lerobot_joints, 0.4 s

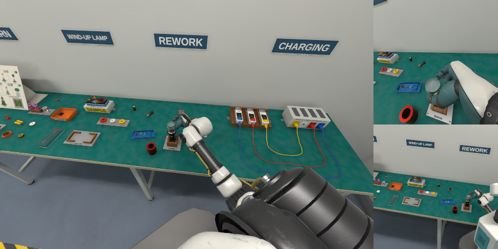R joints 5 16 101 17 -48 60, 549 -280 163, 47 56 -68, 76 -65 0, 22, tips 16 21 124, 15 70 125, 6 45 63, -10 43 56, -22 42 51. Torso joints 457. Base. Head -34 47. Camera 57 -48 758, 56 -37 -74, -55 -83 0
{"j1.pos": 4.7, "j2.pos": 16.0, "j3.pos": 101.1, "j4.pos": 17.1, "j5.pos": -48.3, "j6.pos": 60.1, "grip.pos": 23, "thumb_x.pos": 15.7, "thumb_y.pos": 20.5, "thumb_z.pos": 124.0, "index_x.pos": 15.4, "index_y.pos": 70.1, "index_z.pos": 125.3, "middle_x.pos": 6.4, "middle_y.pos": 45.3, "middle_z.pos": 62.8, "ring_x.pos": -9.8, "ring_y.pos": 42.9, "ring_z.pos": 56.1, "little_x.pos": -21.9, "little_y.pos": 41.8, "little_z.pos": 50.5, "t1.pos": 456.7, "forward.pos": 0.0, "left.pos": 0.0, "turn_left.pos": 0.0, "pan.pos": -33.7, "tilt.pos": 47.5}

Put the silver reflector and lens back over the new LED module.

{"j1.pos": 4.6, "j2.pos": 15.7, "j3.pos": 100.0, "j4.pos": 17.1, "j5.pos": -47.2, "j6.pos": 59.6, "grip.pos": 7, "thumb_x.pos": 16.8, "thumb_y.pos": 31.5, "thumb_z.pos": 122.0, "index_x.pos": 16.1, "index_y.pos": 59.1, "index_z.pos": 122.6, "middle_x.pos": 6.4, "middle_y.pos": 44.5, "middle_z.pos": 62.5, "ring_x.pos": -9.9, "ring_y.pos": 43.2, "ring_z.pos": 56.1, "little_x.pos": -21.4, "little_y.pos": 41.4, "little_z.pos": 50.8, "t1.pos": 456.7, "forward.pos": -0.1, "left.pos": -0.3, "turn_left.pos": 0.0, "pan.pos": -33.6, "tilt.pos": 47.5}
